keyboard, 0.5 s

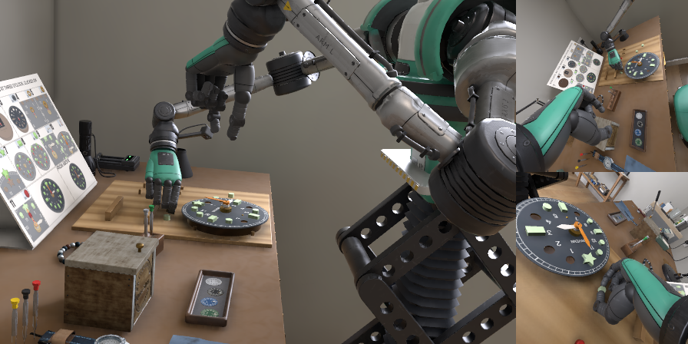R -158 419 1158, -1 100 -1, 24 -1 -97, 2, tips 18 33 106, 19 58 108, 7 44 72, -10 40 64, -21 39 57. L -36 144 780, 0 100 0, 59 0 -81, 17, tips 15 -24 124, 15 -69 126, 7 -43 74, -10 -40 66, -21 -39 60. Base. Camera 1206, 2 26 97, 100 -10 0

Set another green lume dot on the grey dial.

R> d44 r59 s21 e1 x2 thumb 0 2 0 index -1 -2 0 middle 0 0 -5 ring 0 0 -4 little 0 1 -3
